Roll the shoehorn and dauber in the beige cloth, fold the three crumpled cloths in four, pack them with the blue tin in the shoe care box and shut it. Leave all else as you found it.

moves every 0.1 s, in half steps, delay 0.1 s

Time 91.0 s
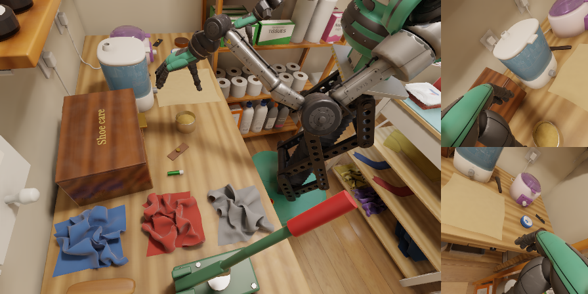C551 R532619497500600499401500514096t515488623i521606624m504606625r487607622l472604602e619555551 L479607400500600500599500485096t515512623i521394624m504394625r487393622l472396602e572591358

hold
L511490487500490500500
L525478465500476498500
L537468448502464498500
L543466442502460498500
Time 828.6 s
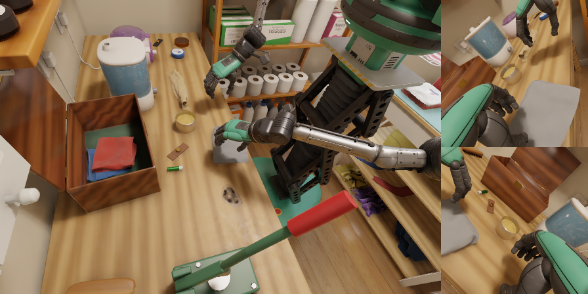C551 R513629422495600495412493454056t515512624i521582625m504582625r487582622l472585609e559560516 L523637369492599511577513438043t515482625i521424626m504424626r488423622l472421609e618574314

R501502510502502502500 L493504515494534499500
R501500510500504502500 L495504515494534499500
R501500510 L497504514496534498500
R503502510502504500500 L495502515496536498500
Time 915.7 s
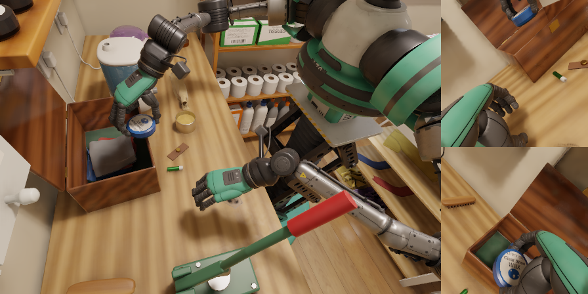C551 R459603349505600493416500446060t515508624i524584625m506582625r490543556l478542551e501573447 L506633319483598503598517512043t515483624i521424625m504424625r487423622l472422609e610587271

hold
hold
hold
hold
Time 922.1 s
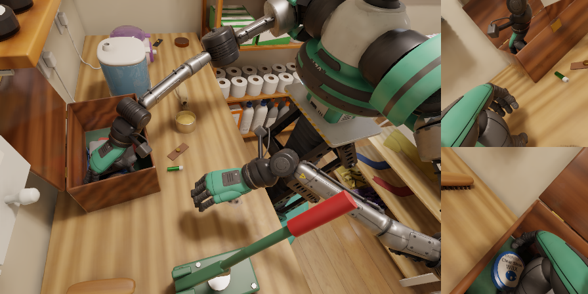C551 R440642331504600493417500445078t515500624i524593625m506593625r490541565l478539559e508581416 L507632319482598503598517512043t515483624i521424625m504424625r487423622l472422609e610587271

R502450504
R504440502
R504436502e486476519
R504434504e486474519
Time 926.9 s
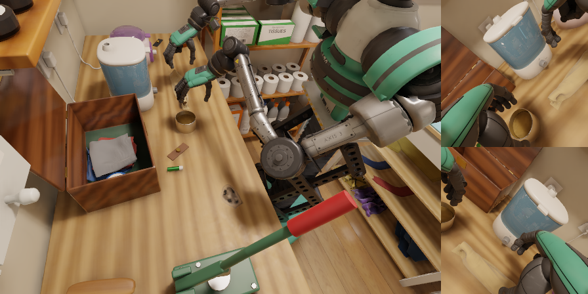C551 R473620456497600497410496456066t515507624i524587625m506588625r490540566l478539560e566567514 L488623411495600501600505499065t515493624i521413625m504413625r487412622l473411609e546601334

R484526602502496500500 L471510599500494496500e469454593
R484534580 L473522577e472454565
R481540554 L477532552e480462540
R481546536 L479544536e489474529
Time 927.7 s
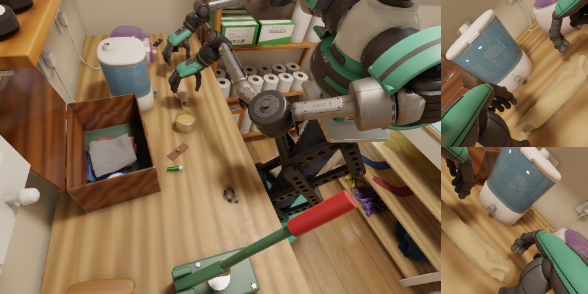C551 R466633477497600498411496455066t515507624i524587625m506588625r490540566l478539560e567569514 L480633432497600500600503502065t515493624i521413625m504413625r487412622l473411609e540589353

hold
hold
L500500500
hold
L498500502
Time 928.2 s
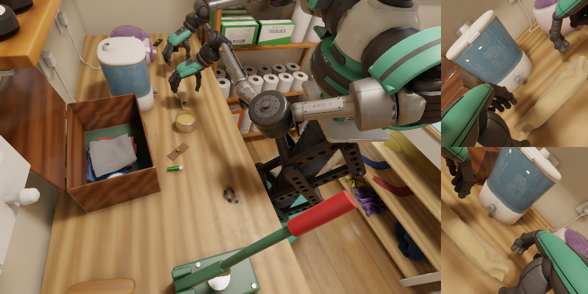C551 R466632477497600498411496455066t515507624i524587625m506588625r490540566l478539560e567569514 L480633432497600500600503502065t515493624i521413625m504413625r487412622l473411609e540589353

hold
hold
hold
R489530493t500498500i500502500m500502500 L492530499e496494500
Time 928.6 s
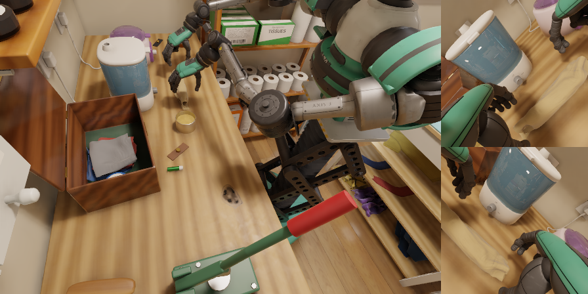C551 R466632477497600498411496455066t515507624i524587625m506588625r490540566l478539560e567569514 L480633432497600500600503502065t515493624i521413625m504413625r487412622l473411609e540589353

R479558488502500498500 L486560497500500498500e494488505
R483570488 L488570497e495488507
R492554497 L494554499e501498506
R500540500500500502500 L500540498e502506504
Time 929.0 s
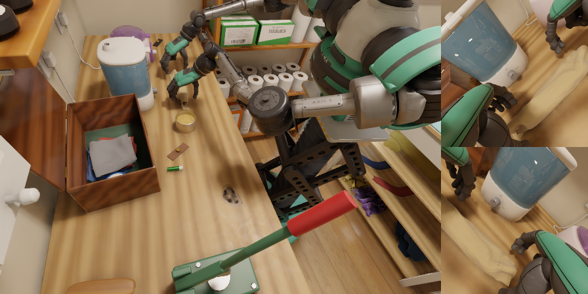C551 R463644475498600499411498455069t515505624i524589625m506590625r490540566l478539560e563574511 L478645432498600500600502502065t515493624i521413625m504413625r487412622l473411609e540588354

R502528500t500503500i500497500m500497500 L502528500t500498500i500503500m500503500r500503500l500502500
R502514500i500498500m500498500 L502516500t500495500m500501500
R500506500t501509500i499495500m500496500r500501498l500500498 Lt500498500i500502500m500502500r500502500
Rt500502500i500499500m500499500r500501500l501500500 Lr500501500
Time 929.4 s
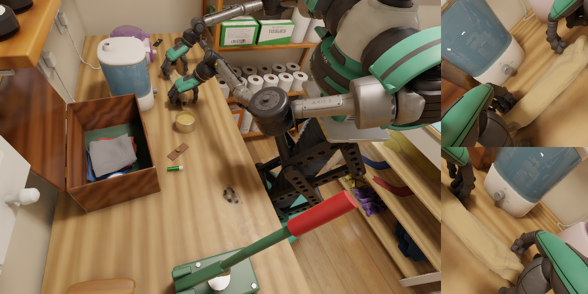C551 R463648476497600499411497454063t515509624i524587625m506587625r490540565l478539559e563576510 L478649432497600500600503502060t515490624i521416625m504415625r487415622l473413609e540589354

Rt500499500i500499500m500499500r500500501
Rl500500501
Rt500501500i500499500 Lt500499500r500504500l499504500
Rt500507500i500497500m500497500r500500499l500500499 Lt500495500i500503500m500501500
Rt500502500i500498500m500498500r499500500l501500500 L500500500t500498500m500502500r500502500l500502500
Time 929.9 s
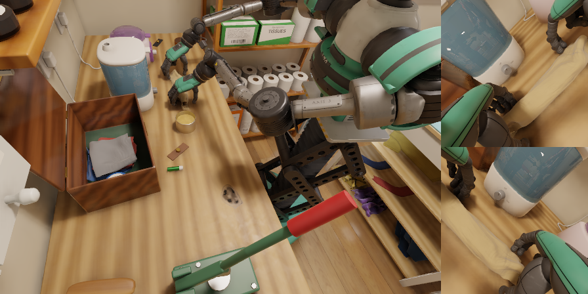C551 R463648475497600499411497454062t515509624i524585625m506586625r490540566l478539560e563576510 L478649432497600500600503502060t515490624i521416625m504415625r487417622l473415609e540589354

Rt500503500i500498500m500498500r500500499 Lt500496500r500501500l500501500
Rt500499500m500498500r500500501 Lt501490500i500505500m500504500
Lt500499500i500501500m500501500
Rt500503500i500495500m500495500 Lt500495500i500504500m500503500r500504500l500503500
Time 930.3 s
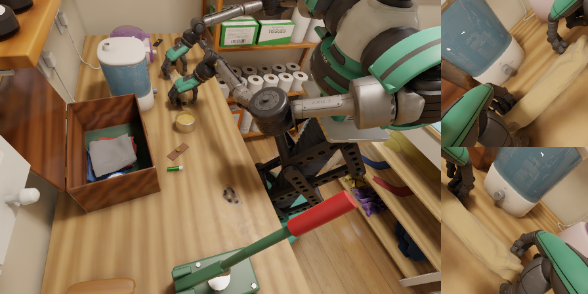C551 R463648475497600499411497454056t515512624i524583625m506583625r490540566l479539560e563576510 L478649432497600500600503502048t515483624i521420625m504418625r487419622l472417609e540589354

Rt500502500i500499500m500499500r500500499 Lt499501500i500502500r500502500l500502500
Rt500508500i500496500m500497500r500500498l500500498 Lt500497500m500501500r500503500l500503500
Rt500501500i500499500m500499500r500500499l500499500 Lt500491499i500505500m500503500r500505500l500505500
Rt500506499i500495499m500496499l500500499 Lt500501500i500501500r500501500l500501500
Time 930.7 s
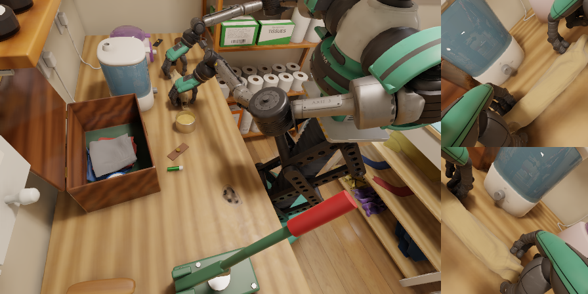C551 R463648475497600499411497455048t515517624i524580625m506580625r490540565l479539559e563576510 L478649432497600500600503502045t515482624i521423625m504420625r487422622l472420609e540589354

Rt500498500i500499500m500499500r500500501l500500501 Li500499500
Rt500502500i500496500m500495500 Lt500503500i500501500m500504500r500502500l500501500
Rt500503500i500499500m500499500 Lt500495500i500503500m500501500r500506500l500506500
Rt500501500m500499500 Lt500498500i500502500m500502500r500502500l500502500
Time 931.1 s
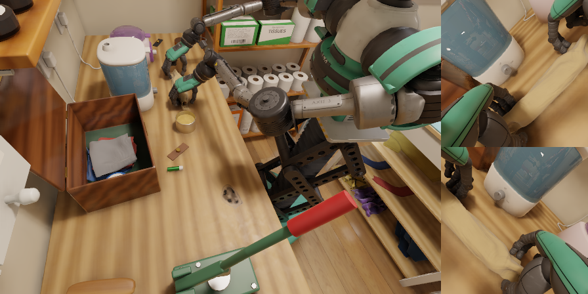C551 R463648475497600499411497455044t515518624i524576625m506576625r490540566l479539560e563576510 L478649432497600500600503502042t515481624i521425625m504424625r487424622l472422609e540589355

Rt500502500i500499500m500499500 Lt500497500i500502500m500502500r500504500l500504500
Rt500506499i500496500m500496499r500500498l500500498 Lt500493498i500504499m500504499r500504500l500504500
Rt500504500m500496500r500501500l501500500 Lt500498500i500503500m500505500r500502500l500502500
Ri500496500m500496500r500500501 Lt500496500m500501500r500503500l500503500
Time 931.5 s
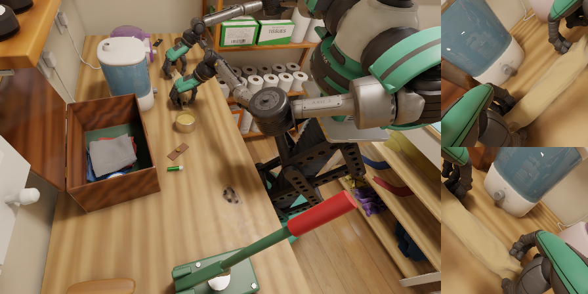C551 R463648475497600499411497455036t515523624i524574625m506574625r490540565l479539559e563576510 L478649432497600500600503502032t515475623i521429625m504427625r487430622l472428609e540589355

Ri500499500m500500501r500500501l500500501 Lt500502501m500501500r500499500l500499500
Rt500508499i499496500m500497500r500500498l500500499 Lt500498500i500502500m500501500r500503500l500503500
Rt501515497i499493499m500494498r500500497l500500497 Lt500502500i500501500r500499500l500499500
Rt501516496i499492499m500492498r500500497 Lt500498500i500504500m500504500r500502500l500502500
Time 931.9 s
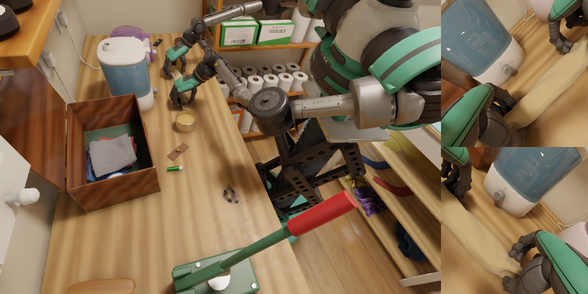C551 R463648475497600499411497455028t515527624i523570625m506571625r490540565l479539559e563576510 L478649432497600500600503502030t515475624i521430625m504429625r487431622l472429609e540589354

Rt501512496i500492498m500493498r500500497l501500497 Lt500497500i500502500m500501500r500503500l500503500
Rt501508498i500493499m500495499r500500497 Lt500499500m500502500r500502500l500502500
Rt500502500i500497499m500498500r500500497l501501498 Lt500498500i500502500r500504500l500504500
Rt499492503i500502501m500502502r500500497l500500498 Lt501492498i500505499m500503499r500504500l500504500
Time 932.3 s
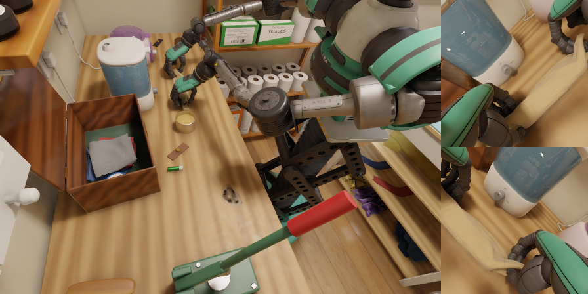C551 R463648475497600499411497455006t517541620i523562624m506563623r490540561l479539555e563576510 L478649432497600500600503502026t515473624i521432625m504431625r487433622l472431609e540589354

Rr500501498l500500498 Lt501486496i500508498m500504499
Rt499496502i500500501m500501501l500501499 Lt501485496i500508498m500505499r500503500l500503500
Rt500501500m500498500l500501499
Rt500504500i500498500r499501499l500501499 Li499504499m500503499r500502500l500502500
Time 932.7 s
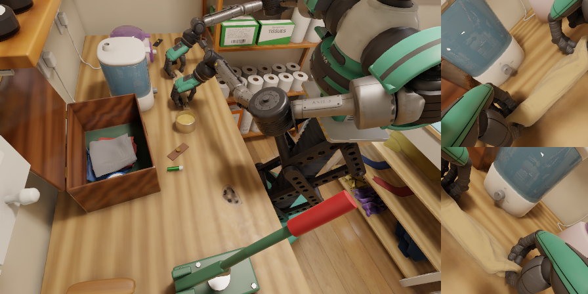C551 R463648475497600499411497455015t515534623i523563625m506565625r491541559l479540553e563576510 L478649432497600500600503502007t516460621i521440624m504436624r487438622l472436609e540589354

Rt500504499i500497499m500497499r499501498l500501498 Lt501496499i499504499m500503500r500503500l500503500
Rt500504499 Lt501496499
Rt500504499i500497499m500497499r500501498 Li500504499m500502500r500502500l500502500
Rt500501500i500498500m500499500 Lt501495499m500502500r500502500l500502500
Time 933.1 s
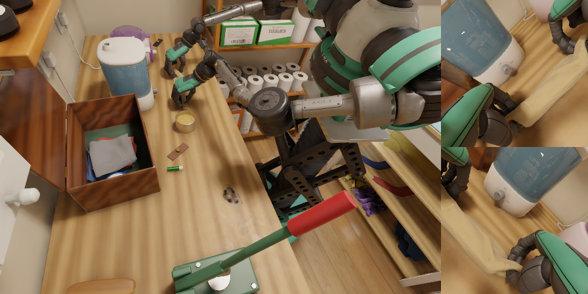C551 R463648475497600499411497455009t515538622i523561624m506562624r490542557l478541552e563576510 L478649432497600500600503502002t516458621i520442623m504439624r487441622l472439609e540589354

Rr500501499 Li500505500
Rt501501500r500501500 Lm500502500r500502500l500502500
Rm500499500 Lt500494498i500506498m500502499r500502500l500502500
Li500507498m500503500r500503500l500503500
